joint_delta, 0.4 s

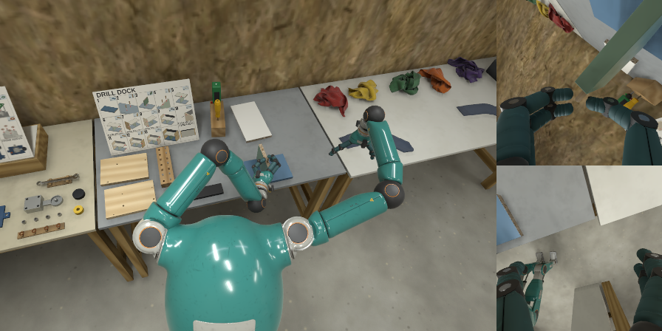R joints 137 103 -98 80 -74 101 -84, 477 -523 206, 0 2 -100, -1 -100 -2, 126, tips 0 -88 138, 12 87 138, -12 87 139. L joints 153 0 -121 108 -148 97 -84, 495 -175 152, 97 -25 0, 20 78 -59, 16, tips 0 17 129, 12 -16 130, -12 -15 130. Torso joints 369. Base. Camera -329 3 1235, 58 -7 -81, -3 -100 7

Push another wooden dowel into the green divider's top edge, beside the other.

R500500500501500500501500t500499499i500500500m500500500 L520518512512508492490502t500500500i500500500m500498500 B500500500
